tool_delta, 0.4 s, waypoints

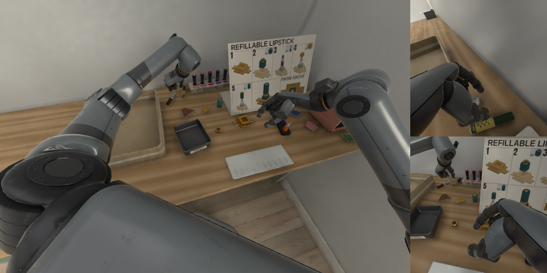R 204 340 321, -55 82 -18, -12 13 98, 17, tips 17 23 124, 26 69 125, 6 44 75, -13 41 66. L -157 439 655, 4 91 42, 99 -8 9, 18, tips 16 -23 123, 26 -70 125, 6 -44 75, -13 -40 67. Base. Head 22 54. Camera 492, 0 81 59, 100 0 0

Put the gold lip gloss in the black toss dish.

R498498499500500500501t500501500i500500500m500500499r500500500 L500552505497499507499t501500500i500500500m500500500r500501500 B500500534 E500500
